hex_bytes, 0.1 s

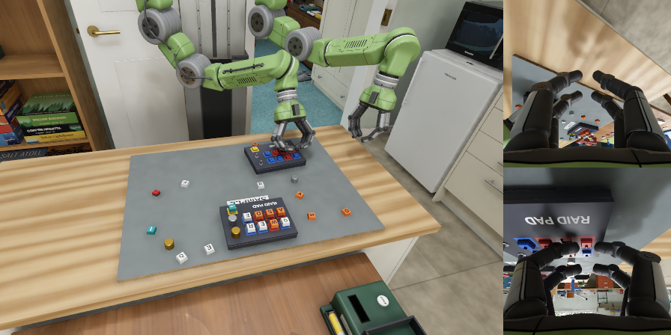R 154 502 711, 19 82 -54, 94 0 34, 19, tips 19 -17 131, 18 17 131, -18 16 131, -18 -16 131. L 353 450 733, -17 97 -17, 70 0 -71, 14, tips 18 15 147, 18 -15 146, -18 -15 146, -18 15 147. Base. Camera 546, 3 63 78, 100 -4 0

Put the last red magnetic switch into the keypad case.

7CB7CC7BC7F28057E7DB1800800800800800800800800800800800800800800800800800800E29800800800800800800800800800800800800800800800
